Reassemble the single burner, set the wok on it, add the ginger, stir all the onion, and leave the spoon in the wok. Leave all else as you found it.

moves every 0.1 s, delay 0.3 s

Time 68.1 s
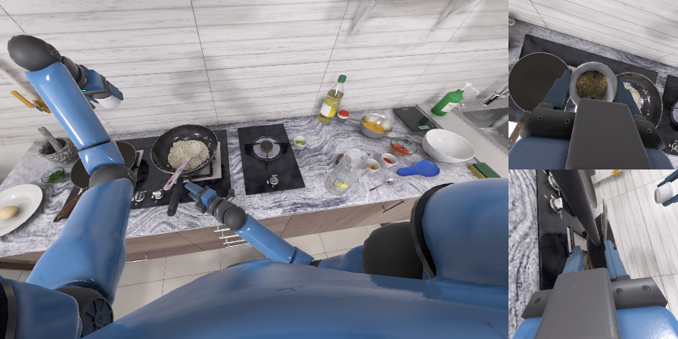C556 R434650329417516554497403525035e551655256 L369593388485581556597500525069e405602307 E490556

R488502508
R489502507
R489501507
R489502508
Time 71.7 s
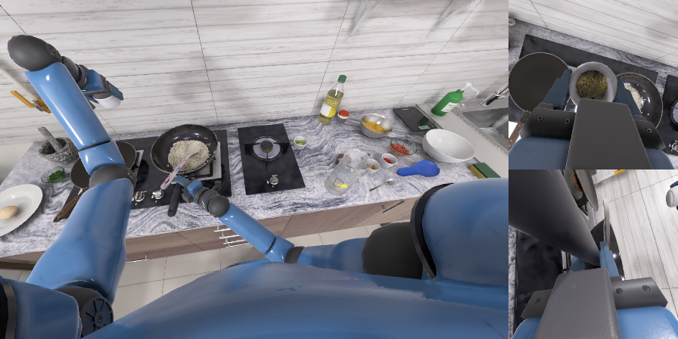C556 R421653338417516554497403525023e537654264 L369593388485581556597500525069e405602307 E490556

hold
hold
hold
hold
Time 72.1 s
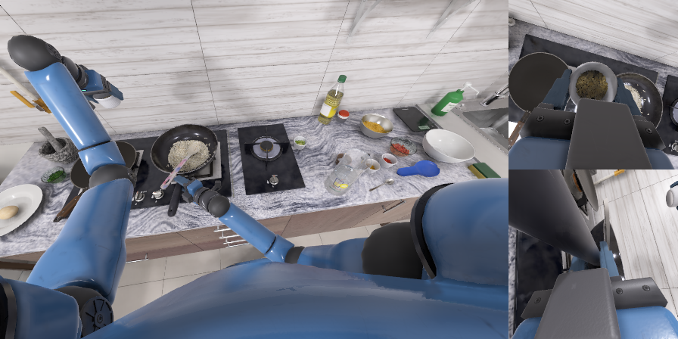C556 R421653338417516554497403525023e537654264 L369593388485581556597500525069e405602307 E490556

hold
hold
hold
hold
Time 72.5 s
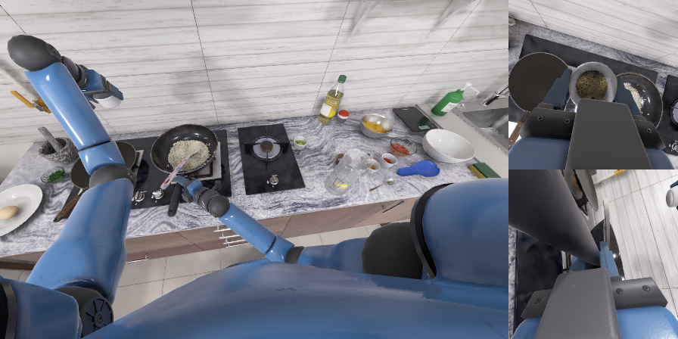C556 R421653338417516554497403525023e537654264 L369593388485581556597500525069e405602307 E490556

hold
hold
hold
hold
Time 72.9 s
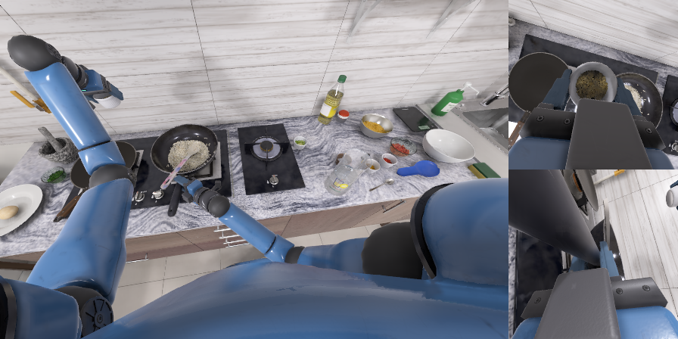C556 R421653338417516554497403525023e537654264 L369593388485581556597500525069e405602307 E490556

hold
hold
hold
hold
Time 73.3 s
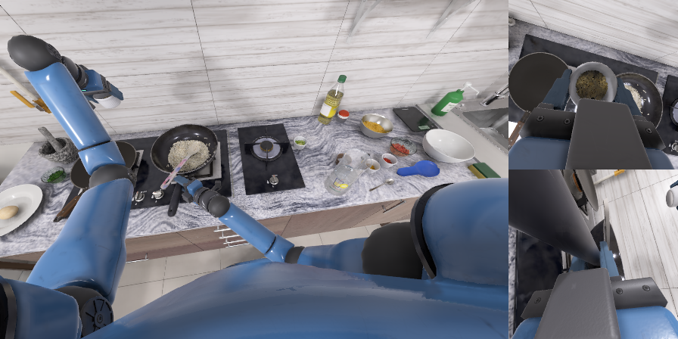C556 R421653338417516554497403525023e537654264 L369593388485581556597500525069e405602307 E490556

hold
hold
hold
hold
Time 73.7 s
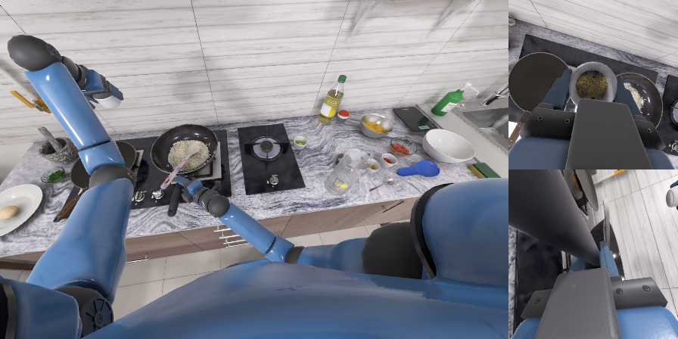C556 R421653338417516554497403525023e537654264 L369593388485581556597500525069e405602307 E490556

hold
hold
hold
hold
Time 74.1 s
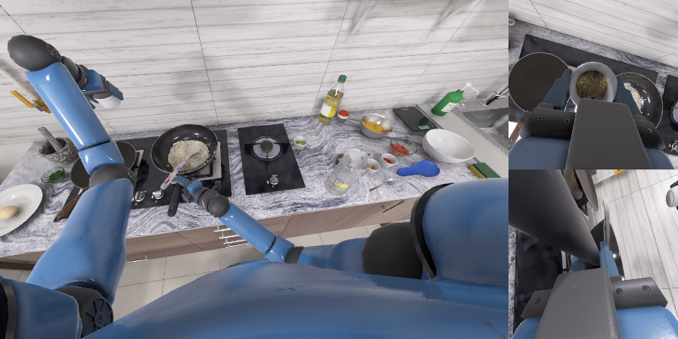C556 R421653338417516554497403525023e537654264 L369593388485581556597500525069e405602307 E490556

hold
hold
hold
hold
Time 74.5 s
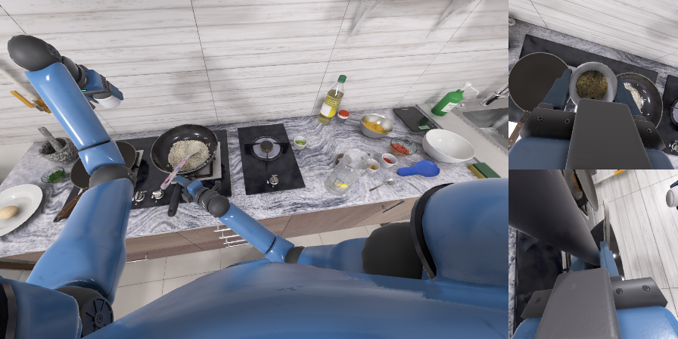C556 R421653338417516554497403525023e537654264 L369593388485581556597500525069e405602307 E490556

hold
hold
hold
hold
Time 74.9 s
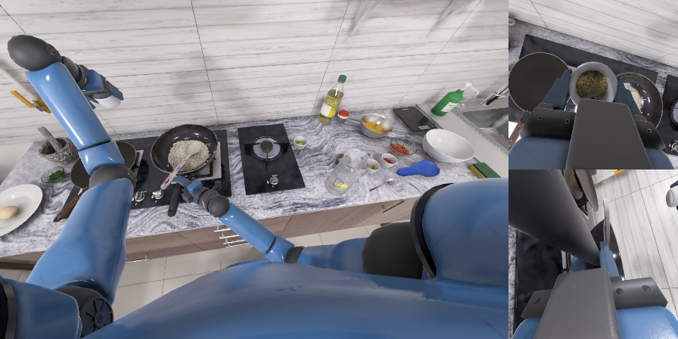C556 R421653338417516554497403525023e537654264 L369593388485581556597500525069e405602307 E490556

hold
hold
hold
hold
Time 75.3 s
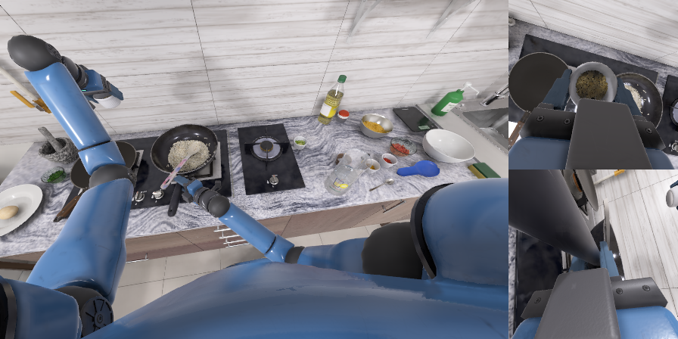C556 R421653338417516554497403525023e537654264 L369593388485581556597500525069e405602307 E490556

hold
hold
hold
hold
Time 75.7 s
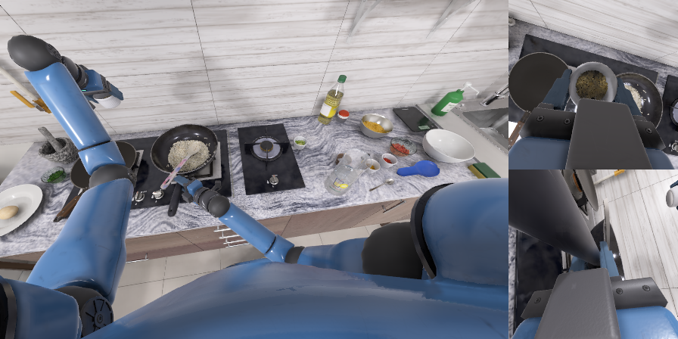C556 R421653338417516554497403525023e537654264 L369593388485581556597500525069e405602307 E490556

hold
hold
R500498500502500500500
R500497500503500500500
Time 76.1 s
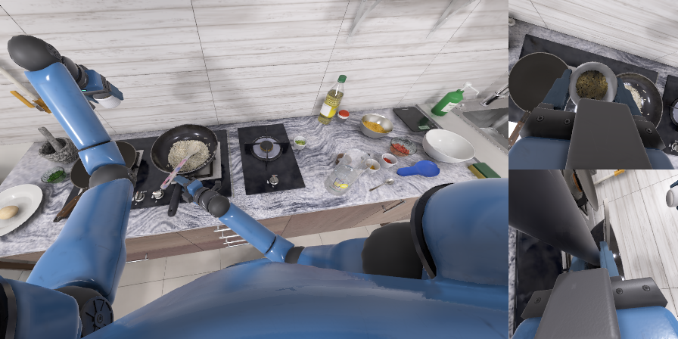C556 R421653338417516554497403525023e537654264 L369593388485581556597500525069e405602307 E490556

R500494500506500501500
R500491500508500501500
R500489499509500501500
R500484499510500502500
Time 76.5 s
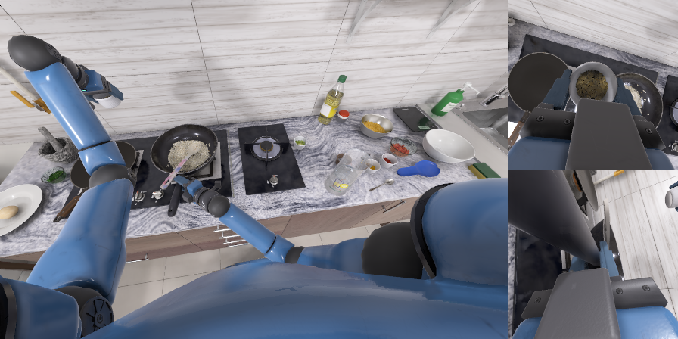C556 R421652338417514554497402522024e538654264 L369593388485581556597500525069e405602306 E490556

R500481499508500501500
R501476499508500501500
R500475500510499503500
R500482499
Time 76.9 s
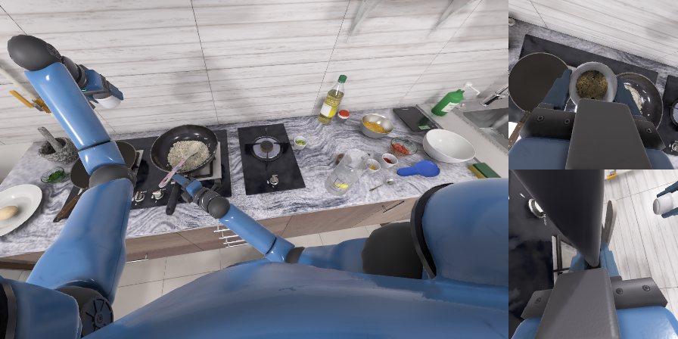C556 R421648337417511555497401516024e538654263 L369593388485581556597500525069e405602306 E490556

R501490499506501501500
hold
hold
hold
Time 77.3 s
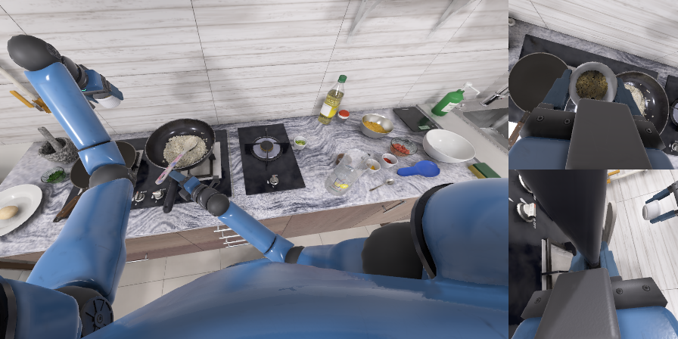C556 R422642338418508557498401511024e537653264 L369593388485581556597500525069e405602306 E490556

R502496500505500501500
R503496501
hold
hold
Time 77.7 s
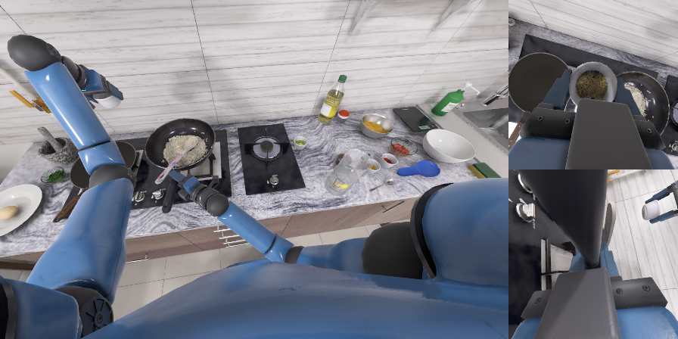C556 R421642338417508555498401511024e537653264 L369593388485581556597500525069e405602306 E490556

hold
hold
hold
hold
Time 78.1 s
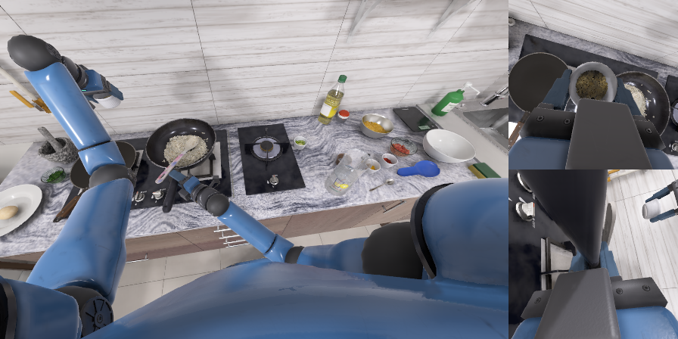C556 R421642337417508555498401511024e537653264 L369593388485581556597500525069e405602306 E490556

hold
hold
hold
hold
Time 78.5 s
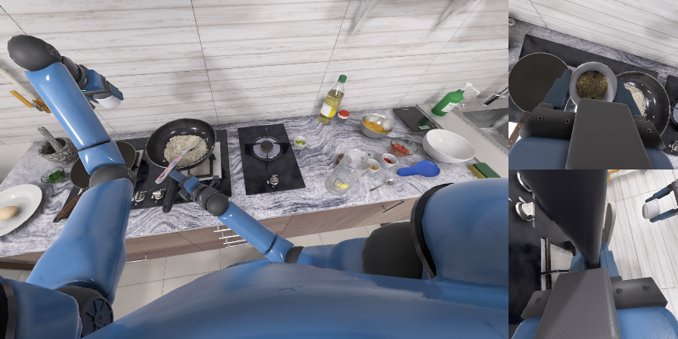C556 R421642337417508555498401511024e537653264 L369593388485581556597500525069e405602306 E490556

hold
hold
hold
hold
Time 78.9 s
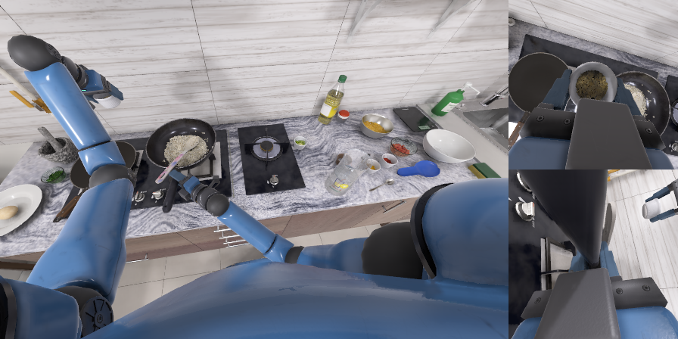C556 R421642337417508555498401511024e537653264 L369593388485581556597500525069e405602306 E490556

hold
hold
hold
hold
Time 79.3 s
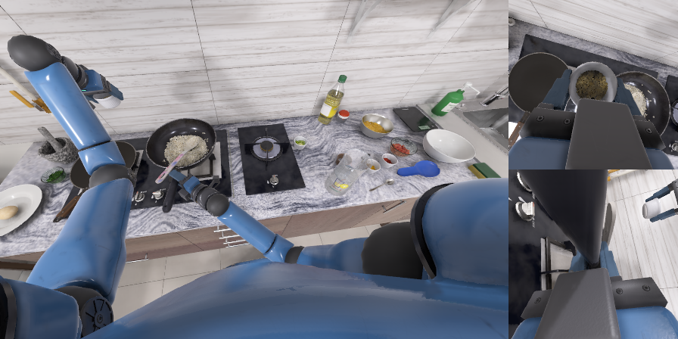C556 R421642337417508555498401511024e537653264 L369593388485581556597500525069e405602306 E490556

hold
hold
hold
hold
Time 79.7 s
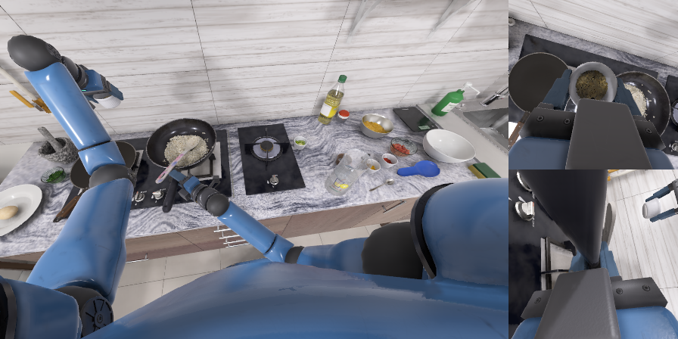C556 R421642337417507555498401511024e537653264 L369593388485581556597500525069e405602306 E490556

hold
hold
hold
hold
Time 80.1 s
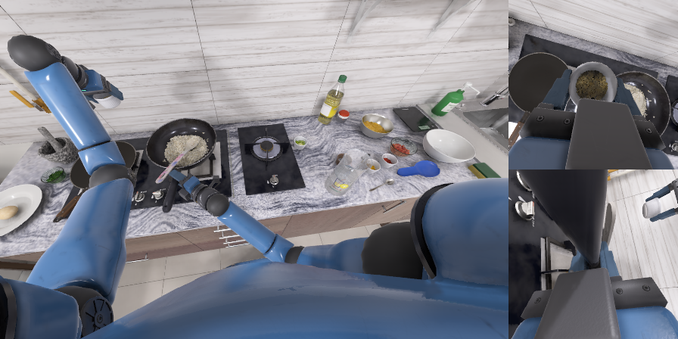C556 R421642337417508555498401511024e537653264 L369593388485581556597500525069e405602306 E490556

hold
hold
hold
hold
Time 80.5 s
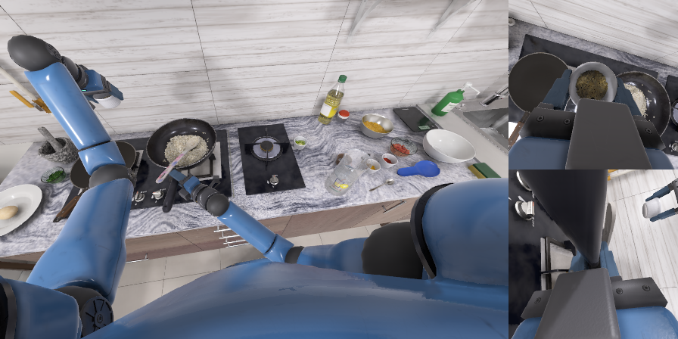C556 R421642337417507555498401511024e537653264 L369593388485581556597500525069e405602306 E490556

hold
hold
hold
hold
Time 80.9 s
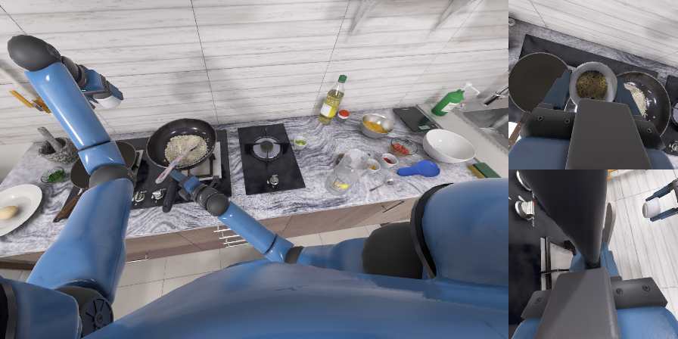C556 R421642337417508555498401511024e537653264 L369593388485581556597500525069e405602306 E490556

hold
hold
hold
hold
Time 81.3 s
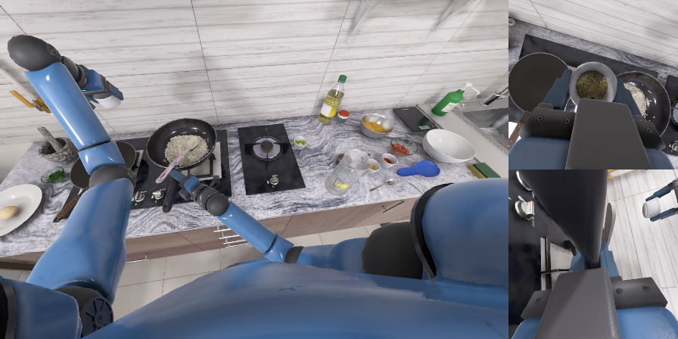C556 R421642337417508555498401511024e537653264 L369593388485581556597500525069e405602306 E490556

hold
hold
hold
hold
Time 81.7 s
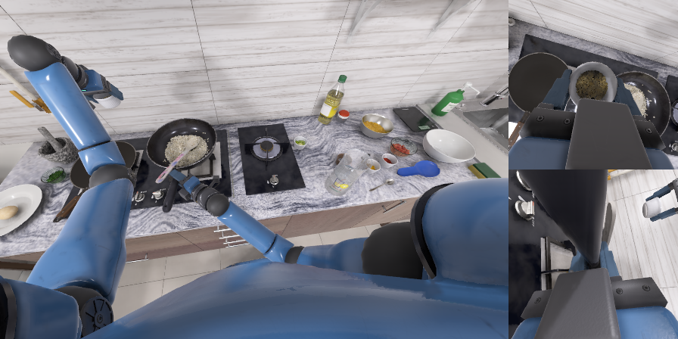C556 R421642337417508555498401511024e537653264 L369593388485581556597500525069e405602306 E490556

hold
hold
hold
hold
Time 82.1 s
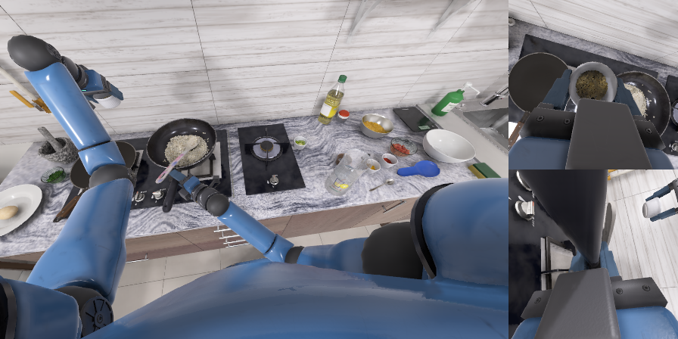C556 R421642338417508555498401511024e537653264 L369593388485581556597500525069e405602306 E490556

hold
hold
hold
hold
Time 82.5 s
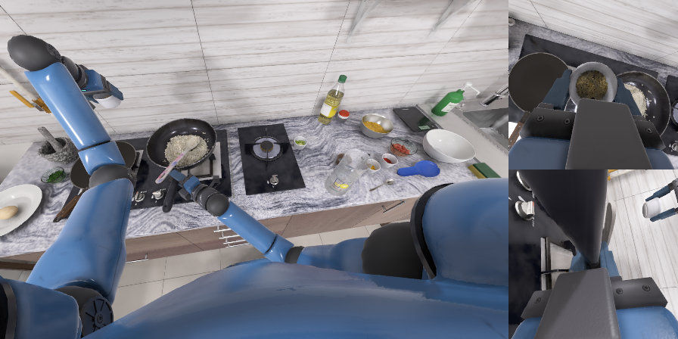C556 R421642337417508555498401511024e537653264 L369593388485581556597500525069e405602306 E490556

hold
R502495499
R506495500
R513496502
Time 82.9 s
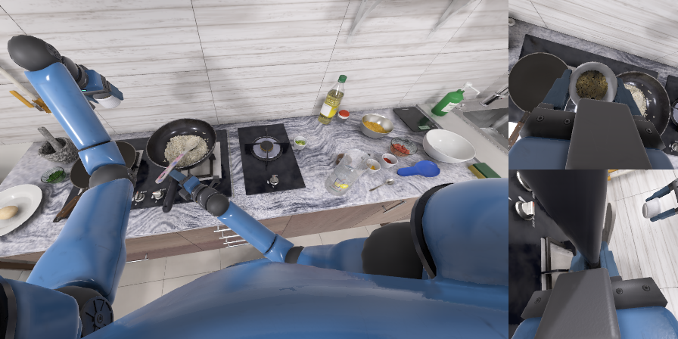C556 R421642338417508555498401511024e537653264 L369593388485581556597500525069e405602306 E490556

R523496505
R531495507506502501500
R538495510506503501500
R543495511
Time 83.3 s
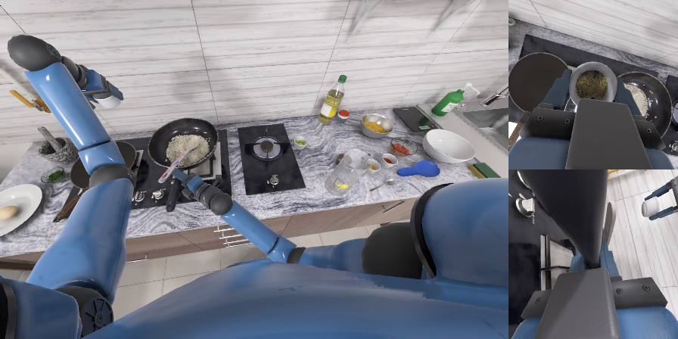C556 R427642339416508554498401511024e541654262 L369593388485581556597500525069e406602306 E490556

R545495510
R545495511506502501500
R545496512506504501500
R545496511
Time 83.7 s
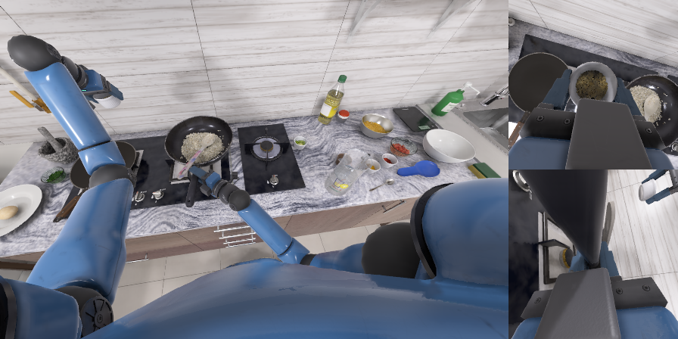C556 R447642344417507555498401511024e550655257 L369593388485581556597500525069e405602306 E490556

R545495510506502501500
R544494510506502501500
R545495510506503500500
R544496510506503500500
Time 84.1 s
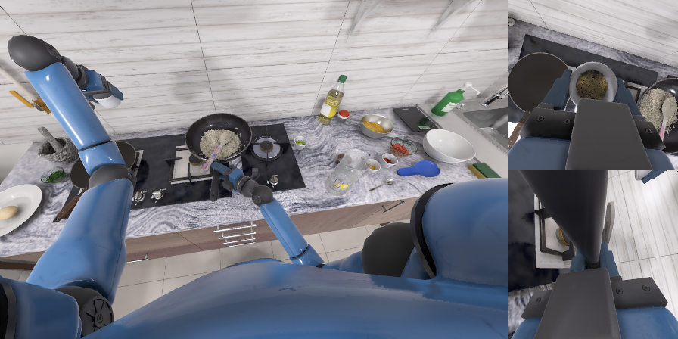C556 R467642349418507557499401510024e555655250 L369593388485581556597500525069e405602306 E490556

R543495510506502501500
R544494511506502501500
R544495511
R543496510505503500500
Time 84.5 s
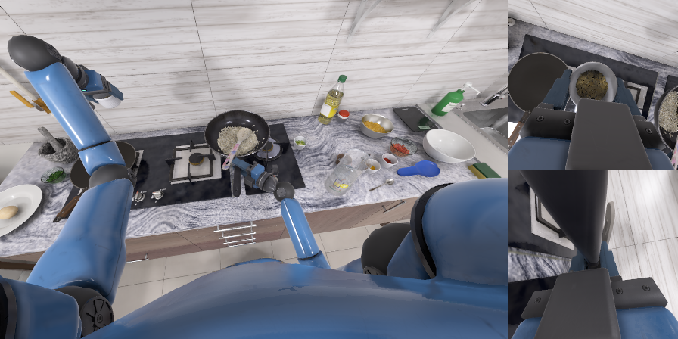C556 R487642355419507559499400510024e555655244 L369593388485581556597500525069e405602306 E490556

R542497509
R538498509506502501500
R529502507506501501500
R520508505
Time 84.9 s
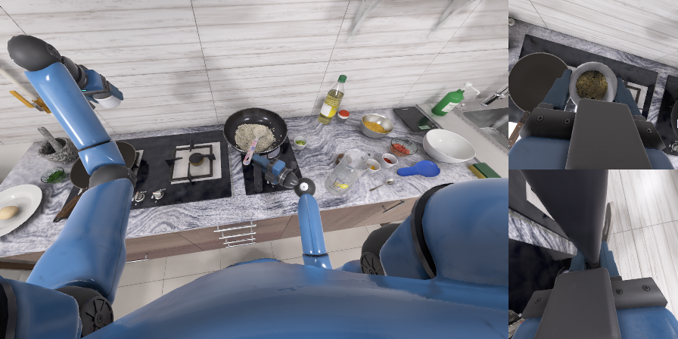C556 R504642359421508561499401511024e552655245 L369593388485581556597500525069e405602306 E490556

R509513501503500500500
R502513499502500501500
R499509498500500501500
R499503498498499500500
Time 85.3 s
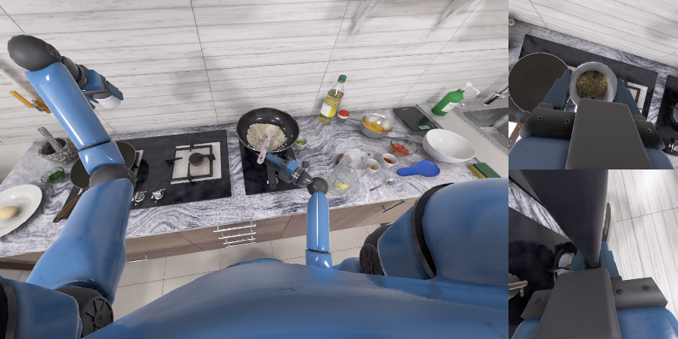C556 R514648362422508562499401511024e551655246 L369593388485581556597500525069e405602306 E490556

R499502498497500500500
R500505498494500501500
R500506498492499500500
R500505499490499500511
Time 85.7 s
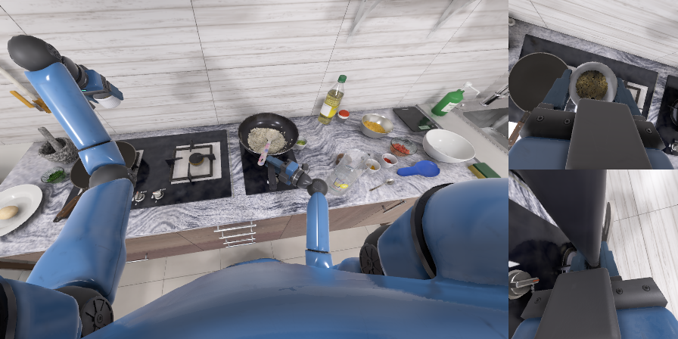C556 R514650362422510562499401515024e551655247 L369593388485581556597500525069e405602307 E490556

hold
hold
R500501499
hold
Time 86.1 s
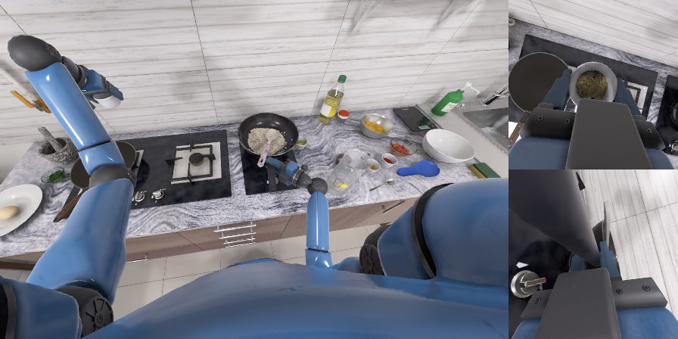C556 R514652362422515560499403523024e551655248 L369593388485581556597500525069e405602306 E490556

R500500500
hold
hold
hold
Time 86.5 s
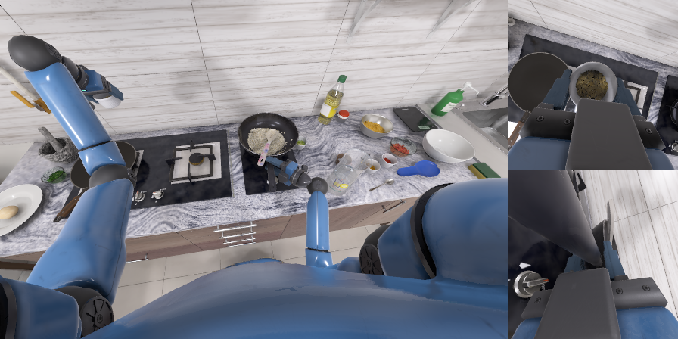C556 R514652362422516560499403524035e551655248 L369593388485581556597500525069e405602307 E490556

hold
hold
hold
hold
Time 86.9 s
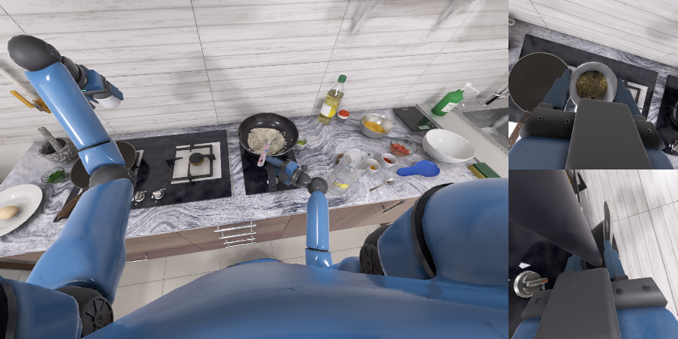C556 R514652362422516560499403525035e551655248 L369593388485581556597500525069e405602307 E490556

hold
hold
hold
hold
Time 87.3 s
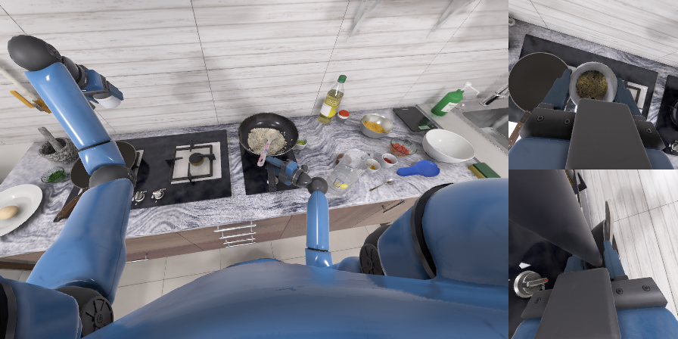C556 R514652362422516560499403525035e551655248 L369593388485581556597500525069e405602307 E490556

hold
hold
hold
hold
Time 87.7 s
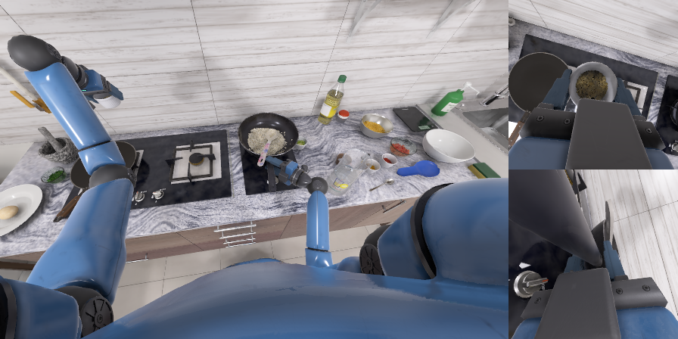C556 R514652362422516560499403525035e551655248 L369593388485581556597500525069e405602307 E490556

hold
hold
hold
hold
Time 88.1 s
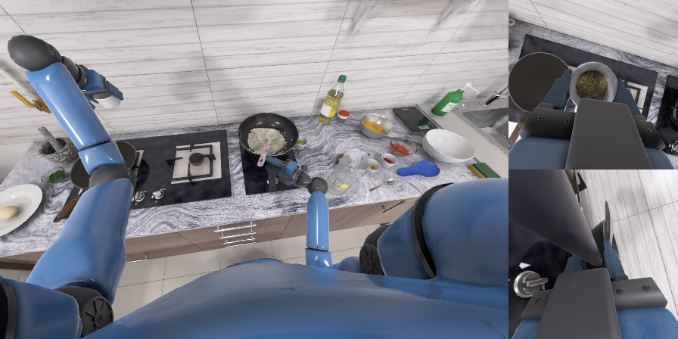C556 R514652362422516560499403525035e551655248 L369593388485581556597500525069e405602307 E490556

hold
hold
hold
hold
